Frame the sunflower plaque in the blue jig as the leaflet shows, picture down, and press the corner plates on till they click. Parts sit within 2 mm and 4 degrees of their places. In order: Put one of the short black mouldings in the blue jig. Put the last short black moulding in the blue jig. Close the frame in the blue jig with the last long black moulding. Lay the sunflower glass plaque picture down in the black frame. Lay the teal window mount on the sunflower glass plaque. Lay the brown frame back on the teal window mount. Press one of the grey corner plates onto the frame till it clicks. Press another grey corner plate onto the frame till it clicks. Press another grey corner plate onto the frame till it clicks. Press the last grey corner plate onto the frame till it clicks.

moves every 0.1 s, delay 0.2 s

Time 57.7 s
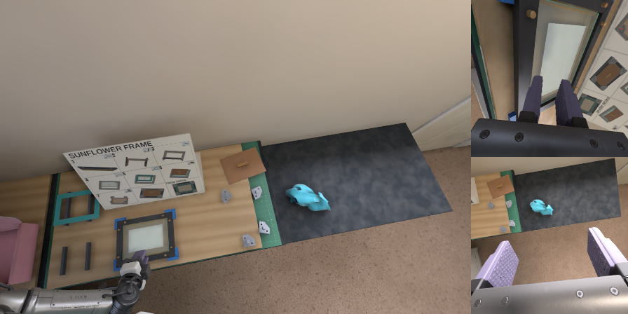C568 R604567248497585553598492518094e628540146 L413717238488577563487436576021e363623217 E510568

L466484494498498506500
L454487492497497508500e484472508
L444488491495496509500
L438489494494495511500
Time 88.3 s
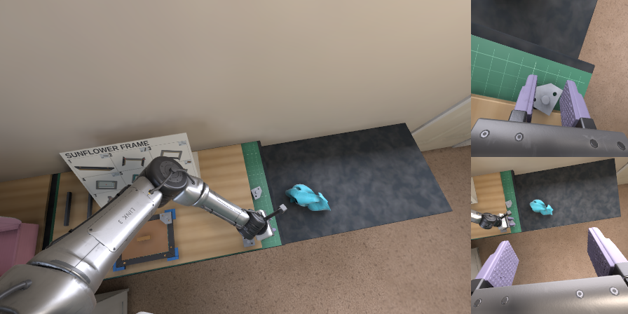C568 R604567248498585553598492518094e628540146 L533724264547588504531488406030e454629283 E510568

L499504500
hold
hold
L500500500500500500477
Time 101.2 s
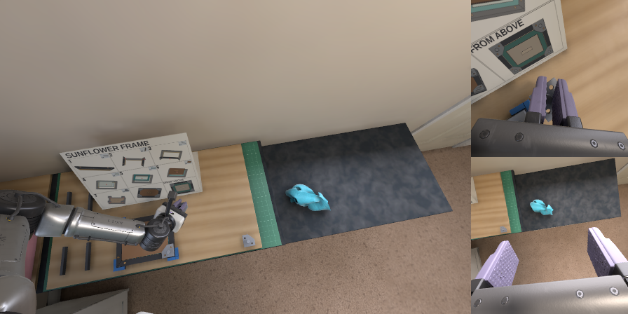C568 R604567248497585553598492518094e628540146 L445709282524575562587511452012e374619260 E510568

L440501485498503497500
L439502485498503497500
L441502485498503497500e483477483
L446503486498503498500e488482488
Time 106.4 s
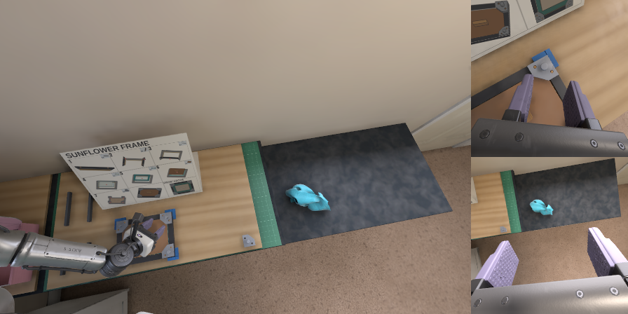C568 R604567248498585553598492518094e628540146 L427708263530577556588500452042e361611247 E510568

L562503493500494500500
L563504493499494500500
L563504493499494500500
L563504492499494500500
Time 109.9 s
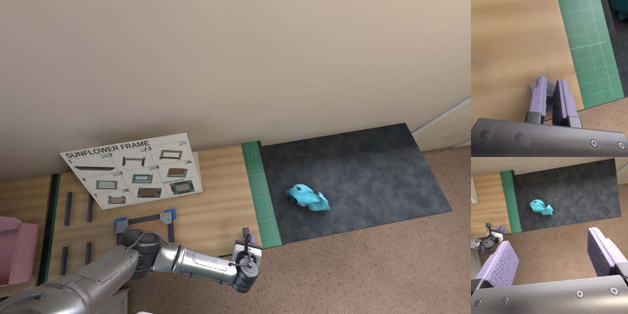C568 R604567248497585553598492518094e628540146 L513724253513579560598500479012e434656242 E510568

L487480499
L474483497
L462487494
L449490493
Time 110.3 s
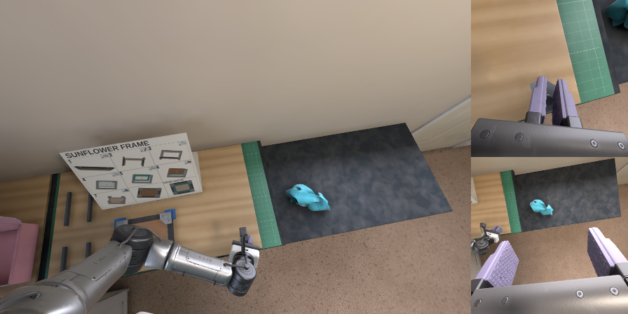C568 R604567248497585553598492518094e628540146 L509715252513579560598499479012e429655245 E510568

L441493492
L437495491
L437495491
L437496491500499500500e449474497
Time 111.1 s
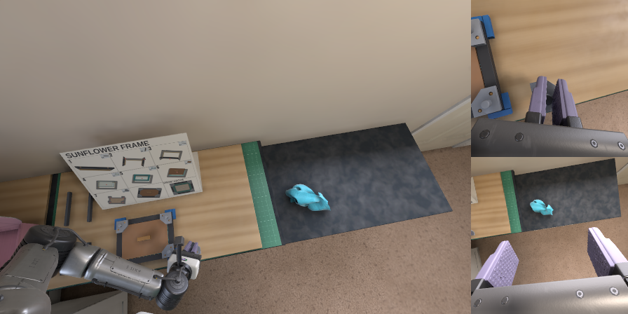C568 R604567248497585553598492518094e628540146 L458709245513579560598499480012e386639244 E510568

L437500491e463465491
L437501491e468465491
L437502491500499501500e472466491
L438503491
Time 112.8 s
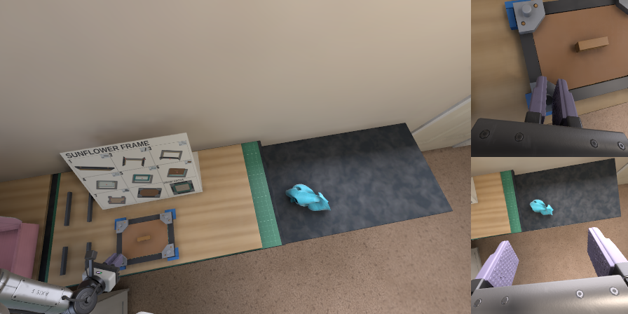C568 R604567248497585553598492518094e628540146 L392718235512579560598500481012e356610233 E510568

L500506500
L500505500
hold
hold
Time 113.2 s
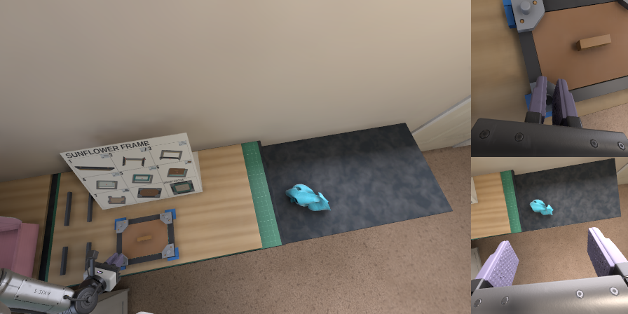C568 R604567248497585553598492518094e628540146 L392720236512579560598500480012e357612233 E510568

hold
L500503500
L500506500e504506503
L500508500
L500510500
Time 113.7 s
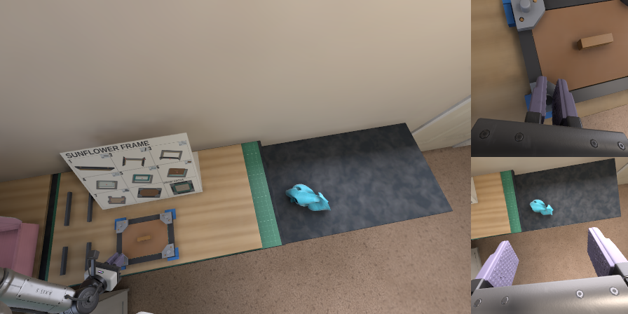C568 R604567248497585553598492518094e628540146 L392721236512579560598500480012e357613233 E510568

L500511500
L500511500
hold
hold
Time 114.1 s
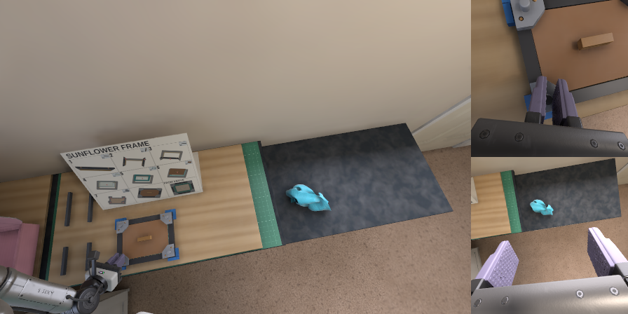C568 R604567248497585553598492518094e628540146 L392722235513578561598499480012e358614234 E510568

L500506500
L500502500499500500516
L500500500
L500499500
hold
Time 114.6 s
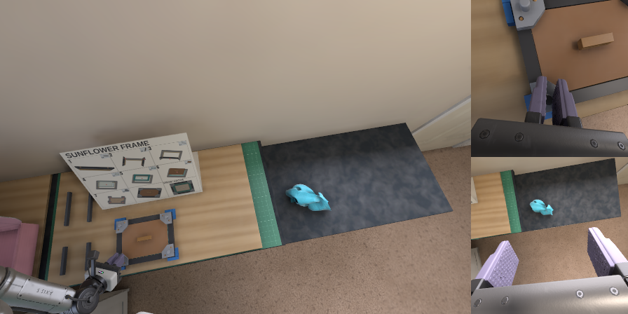C568 R604567248498585553598492518094e628540146 L392721236513579561598499480012e358613234 E510568

hold
hold
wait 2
L500490500
L501480499500500500532
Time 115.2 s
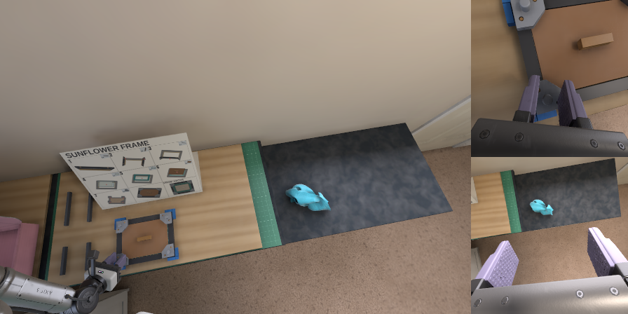C568 R604567248497585553598492518094e628540146 L392721236513579560598499480028e358613234 E510568

L505474498
L512471496
L524468492
L534467487
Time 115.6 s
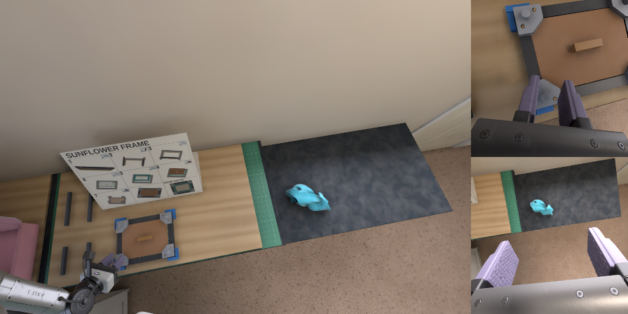C568 R604567248497585553598492518094e628540146 L393714235513579560598499480028e355607234 E510568

L540469485
L538473486e504508500
L528480490
L518488494501500500500
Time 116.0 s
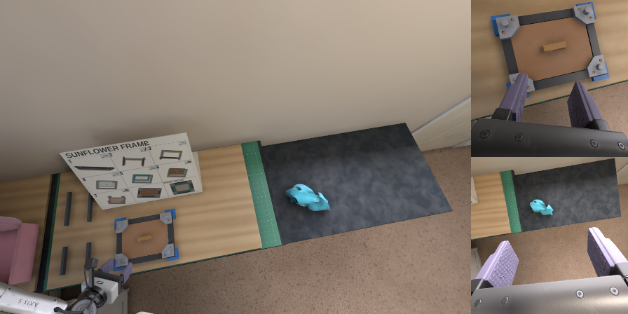C568 R604567248497585553598492518094e628540146 L406700230513579560598499480060e353604232 E510568

L508495496
hold
hold
hold
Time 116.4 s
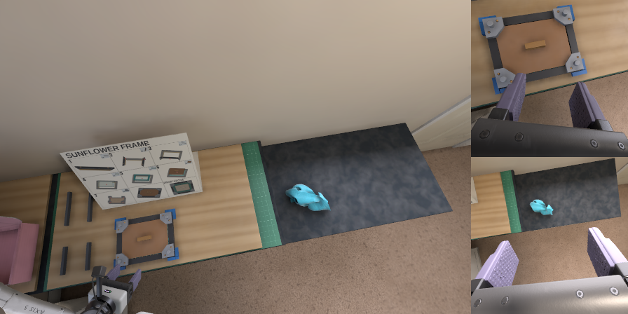C568 R604567248497585553598492518094e628540146 L415694227512579561598500481060e354607232 E510568

hold
hold
hold
hold
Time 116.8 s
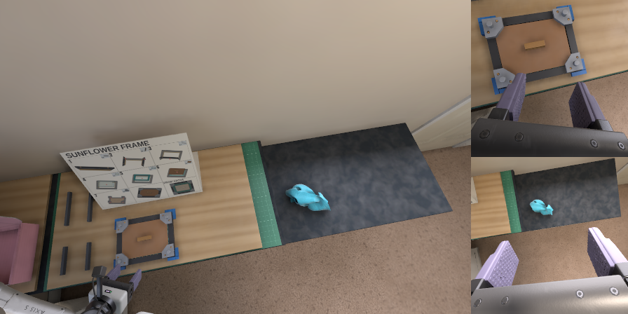C568 R604567248497585553598492518094e628540146 L415694227512579561598500481060e354607232 E510568

hold
hold
hold
hold
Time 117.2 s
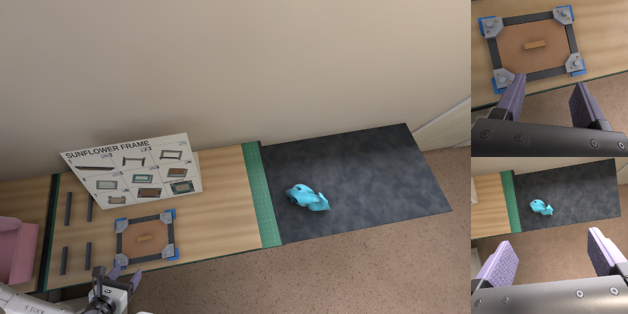C568 R604567248497585553598492518094e628540146 L415694227512579561598500480060e354607232 E510568

done
